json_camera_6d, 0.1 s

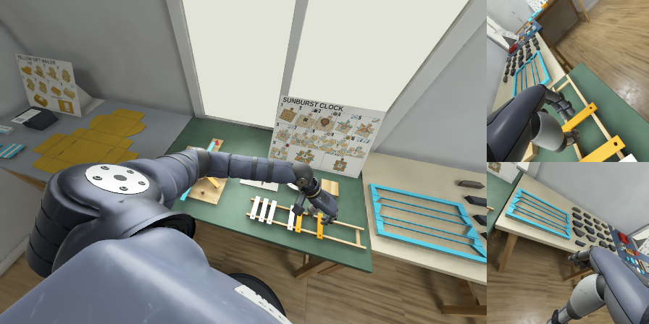R 563 401 271, 0 62 78, 63 -61 48, 96, tips 15 -12 123, 21 106 124, 4 106 125, -13 107 122, -28 104 102. L 266 201 648, 4 64 77, -92 -27 27, 24, tips 15 -27 125, 24 -66 126, 7 -66 125, -10 -41 66, -21 -39 60. Base. Head 39 52. Camera 703, 0 -62 -78
{"right": {"position": [0.563, 0.401, 0.271], "rotation": [-0.776, -0.493, 0.392, 0.630, -0.608, 0.483], "gripper": 0.096, "thumb": [0.015, -0.012, 0.123], "index": [0.021, 0.106, 0.124], "middle": [0.004, 0.106, 0.125], "ring": [-0.013, 0.107, 0.122], "little": [-0.028, 0.104, 0.102]}, "left": {"position": [0.266, 0.201, 0.648], "rotation": [-0.384, 0.718, -0.581, -0.923, -0.274, 0.272], "gripper": 0.024, "thumb": [0.015, -0.027, 0.125], "index": [0.024, -0.066, 0.126], "middle": [0.007, -0.066, 0.125], "ring": [-0.010, -0.041, 0.066], "little": [-0.021, -0.039, 0.060]}, "base": [0.000, 0.000, 0.000], "head": [0.682, 0.899]}

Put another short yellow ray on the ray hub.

{"right": {"position": [0.563, 0.400, 0.271], "rotation": [-0.777, -0.493, 0.392, 0.630, -0.608, 0.483], "gripper": 0.096, "thumb": [0.015, -0.012, 0.123], "index": [0.021, 0.106, 0.124], "middle": [0.004, 0.106, 0.125], "ring": [-0.013, 0.107, 0.122], "little": [-0.028, 0.104, 0.102]}, "left": {"position": [0.288, 0.217, 0.652], "rotation": [-0.286, 0.747, -0.601, -0.957, -0.192, 0.216], "gripper": 0.024, "thumb": [0.015, -0.027, 0.125], "index": [0.024, -0.066, 0.126], "middle": [0.007, -0.066, 0.125], "ring": [-0.010, -0.041, 0.066], "little": [-0.021, -0.039, 0.060]}, "base": [0.000, 0.000, 0.000], "head": [0.682, 0.899]}
